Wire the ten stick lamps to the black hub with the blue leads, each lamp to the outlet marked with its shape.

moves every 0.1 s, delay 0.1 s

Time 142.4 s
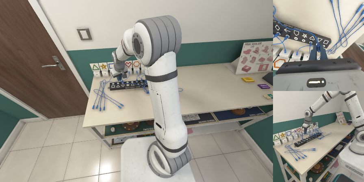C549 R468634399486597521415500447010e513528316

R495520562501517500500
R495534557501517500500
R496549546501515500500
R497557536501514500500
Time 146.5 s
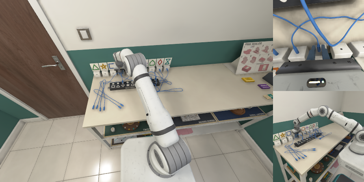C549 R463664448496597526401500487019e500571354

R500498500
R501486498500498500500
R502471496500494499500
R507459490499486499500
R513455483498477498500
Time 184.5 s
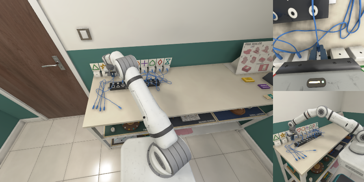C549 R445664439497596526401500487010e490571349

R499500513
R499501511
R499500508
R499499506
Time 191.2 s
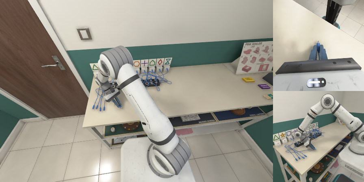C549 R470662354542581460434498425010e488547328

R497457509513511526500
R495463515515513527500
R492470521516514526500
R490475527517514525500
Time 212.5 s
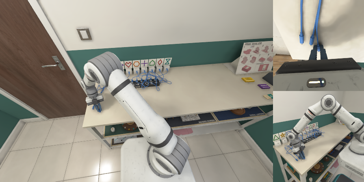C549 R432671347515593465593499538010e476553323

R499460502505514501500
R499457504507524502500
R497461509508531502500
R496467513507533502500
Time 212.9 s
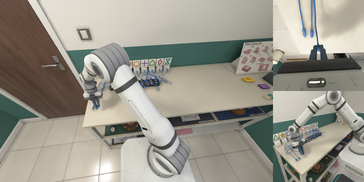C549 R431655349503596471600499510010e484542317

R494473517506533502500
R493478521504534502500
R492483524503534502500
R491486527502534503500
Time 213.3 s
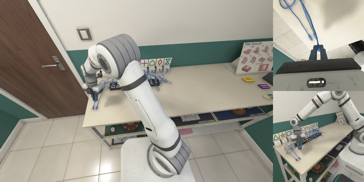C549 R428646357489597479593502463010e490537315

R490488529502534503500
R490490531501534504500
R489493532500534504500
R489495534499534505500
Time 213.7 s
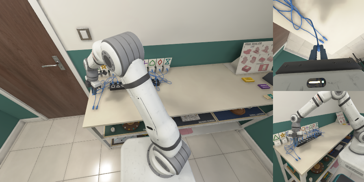C549 R424642369477597489566507425010e493537318

R488496536498533505500
R488498537498533506500
R488500538497533506500
R488501537496533507500
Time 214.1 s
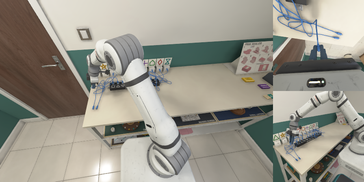C549 R419641384467594499525507403010e492540322

R487502537495532507500
R487504538495532508500
R488506537494532509500
R488507536494532509500
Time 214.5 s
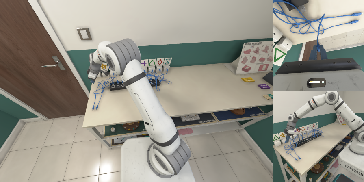C549 R414642399459591508480500402010e490546329

R489509535493532509500
R489511533492532510500
R490514531491531511500
R491515529491531511500
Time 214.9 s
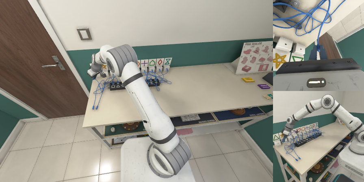C549 R410647412453586518441484421010e488554335

R492518527490531511500
R492520524489530511500
R494524521488530511500
R495525519487529511500
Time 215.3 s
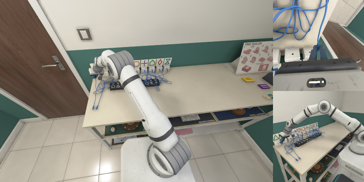C549 R406655422450583526418464456010e485563341

R496525519488527510500
R497521520491522509500
R497514518495514505500
R498505515
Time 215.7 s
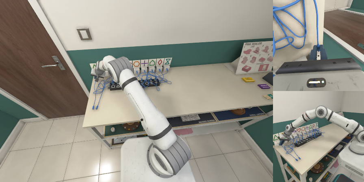C549 R405664430450581531414451488010e483572345

R498499509
hold
R500499500
hold
hold
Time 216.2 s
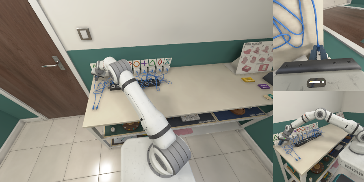C549 R405664433450581531414451489010e483575346

R499499506
R498499511
R499500512
R499501509
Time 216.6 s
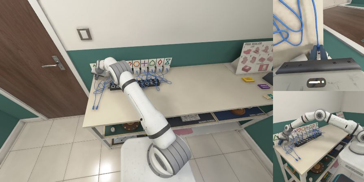C549 R404664435450581531414451489010e483577347

R500499507500500501500
R499500507
R499500508
R499499509501501500500
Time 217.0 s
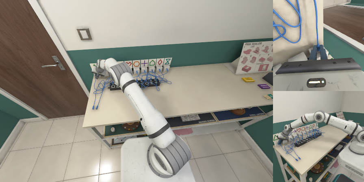C549 R404664439449581531414450489010e483582349

R499499511502501500500
R498499512
R499499510502501501500
R499499509
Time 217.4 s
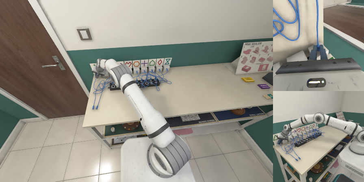C549 R403664441450581531414451489010e482585351

hold
hold
R500499503501501500500
R500499499
R500499498500500500500
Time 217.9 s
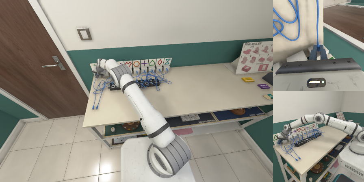C549 R404664441449581531414450489010e482584351

hold
hold
R500499498500500500510
R500499498500500500509
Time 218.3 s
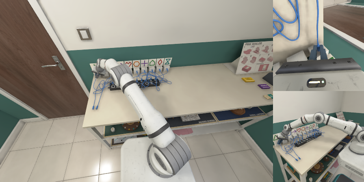C549 R404664440450581531414450489010e483583350

hold
hold
R500498499
R501487497499500500500
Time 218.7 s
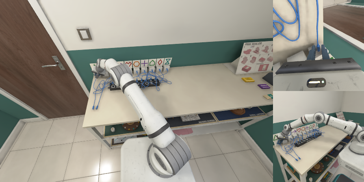C549 R404664440450581531414450489019e483583350

R502474493496499498500
R505465481490498494500
R508466468483497490500
R511474455480496489500
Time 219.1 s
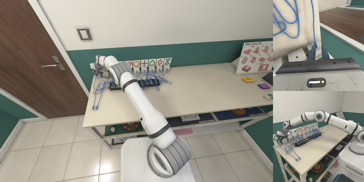C549 R405654435453585523412454492019e483577347

R514483446480496489500
R516491440481496490500
R516494437482496490500
R516497436483496491500
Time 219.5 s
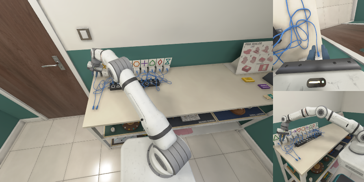C549 R410647414465594497406465498019e484566342

R516499436483496491500
R516501437483497491500
R516504437483496490500
R516507438482496489500
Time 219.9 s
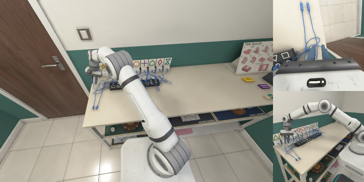C549 R417646389478594475403477500019e484557335

R516510440480496489500
R514517446478496488500
R511525455478495488500
R507533469481496490500
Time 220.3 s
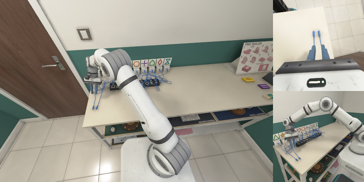C549 R423651367494586449400492499019e480560334

R503534482486497492500
R502522492492498496500
R500509497
hold
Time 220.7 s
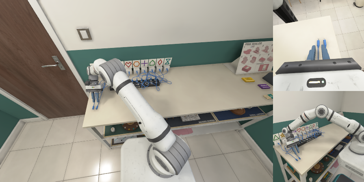C549 R424662360504577436400501495019e476569337

hold
R500500500
R501501496500502500500
R502505488500505500500
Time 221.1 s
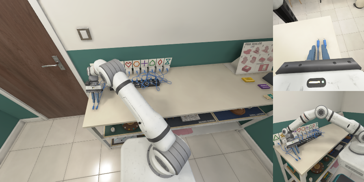C549 R424662360503577436400500495019e476569338

R502511485500507500500
R502516486500506500500
R501518492500504500500
R500515496
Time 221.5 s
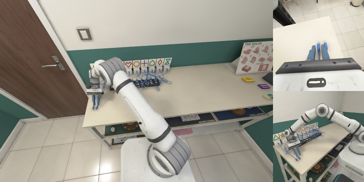C549 R425667354498577436400500503019e477567337

R500511499500501500500
R500507500
R500505500
hold
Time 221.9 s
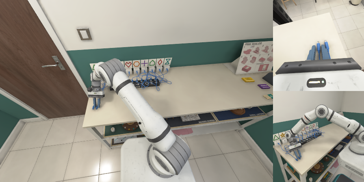C549 R425671354498576435400500504019e476569337

hold
R500503500500500500481
hold
hold
hold
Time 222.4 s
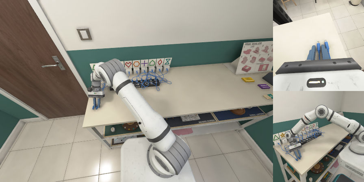C549 R425671354497576435400500504013e476569338

hold
hold
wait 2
R500488500502500501500
R500471501504500503500
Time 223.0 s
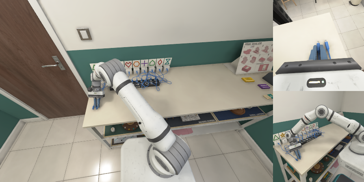C549 R425670354497576436400500504010e477568337

R503453504511501509500
R508448508518501514500
R516451517523503516500
R523459525525504516500
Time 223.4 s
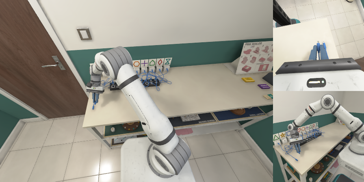C549 R428651358482587454402483505010e488546327

R530470534526506514500
R536478539527506512500
R540485543527507508500
R541489546526507505500
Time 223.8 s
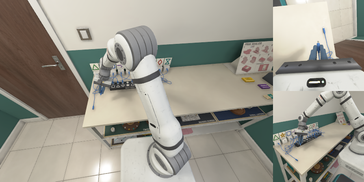C549 R441641373464593489407464502010e505531317

R542493548526508503500
R543495549525507501500
R544498549525507498500
R544500549525507496500
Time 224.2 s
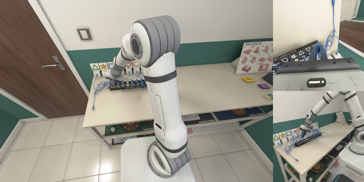C549 R456639389462590520408461499010e512527314

R542503548526506493500
R541505546526505490500
R537510542527503487500
R532517537526501484500
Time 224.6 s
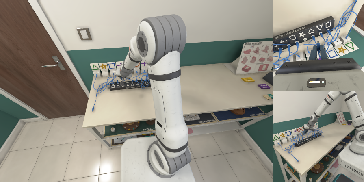C549 R474640410475578557404475492010e516527317

R524528525523499481500
R513534514517498482500
R504530506510499488500
R500521502
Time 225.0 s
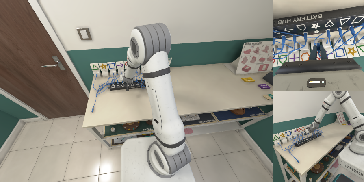C549 R482652417490566575401500487010e510535327

R499510500
R499504499
hold
hold
R500505500
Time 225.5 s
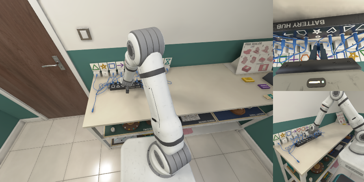C549 R481654417491565575401500487010e508537328

R500509500
R500510500
R500508500
R500507500
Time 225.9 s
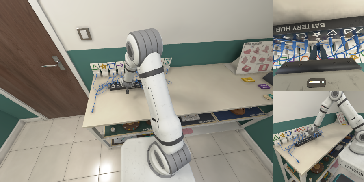C549 R481657417491565575401500487010e507539331

R500507500
R500508500
R500510500499499500500
R500513500498499500500
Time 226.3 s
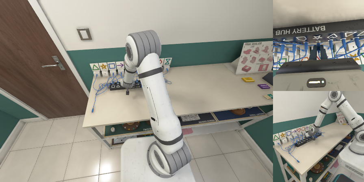C549 R481659417490565576401500487010e507540332

R500515500497500500500
R500514500
hold
hold
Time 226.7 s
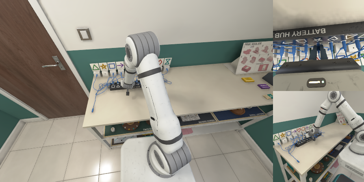C549 R481661418490564576401500487010e506541334

R500505500498500499500
R500500500499500500500
R500499500
hold
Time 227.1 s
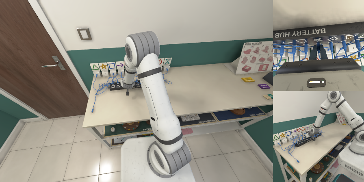C549 R481661417490565575401500487010e507541332

hold
R500499500500500500510
R500499500500500500509
hold
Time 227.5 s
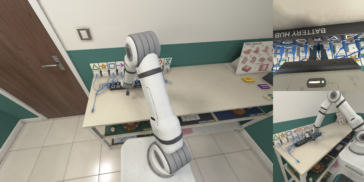C549 R481661417490565575401500487020e507541332

hold
R500494496500498499500
R499483491499495496500
R494475484497488492500
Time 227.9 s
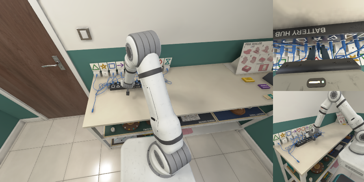C549 R481659416490565575401501485019e507540332

R487475480494479487500
R481481477493473484500
R477486474493470484500
R473489471493469485500
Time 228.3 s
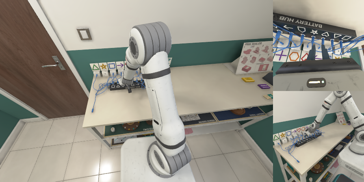C549 R474650407480575564414518452019e511530320

R471492469494469486500
R469494468494469487500
R468496467495468488500
R467495467496468489500
